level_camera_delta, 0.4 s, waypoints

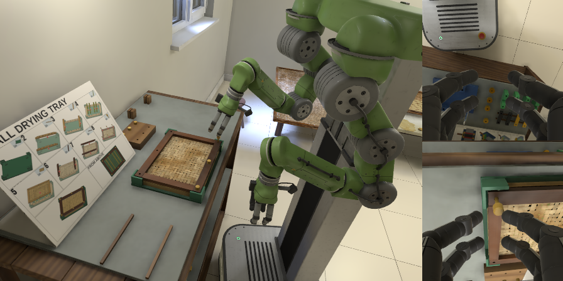R 73 563 909, -32 95 -2, -22 -10 -97, 22, tips 18 -19 147, 18 19 147, -18 19 146, -18 -19 146. L 216 674 595, 0 100 0, -7 0 -100, 35, tips 19 25 146, 18 -25 147, -18 -25 147, -18 25 147. Base. Camera 665, 5 56 83, 100 -10 0

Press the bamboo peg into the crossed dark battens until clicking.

R502508510489497503501t500500500i500500500m500500500r500500500 L500500500500500500501t500499500i500501500m500500500r500500500 B500500500
